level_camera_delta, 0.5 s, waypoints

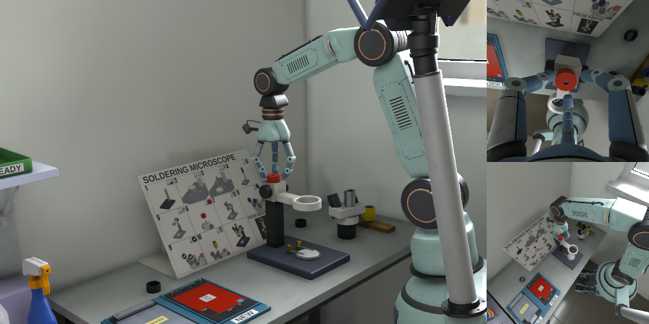R 69 434 1636, 0 100 -1, 92 0 40, 47, tips 0 -31 147, 27 15 146, -27 16 147. Base. Camera 673, -1 24 97, 100 4 0

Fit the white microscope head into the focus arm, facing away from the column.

R641490557500530500499t500500499i500500500m500500500 B500500500
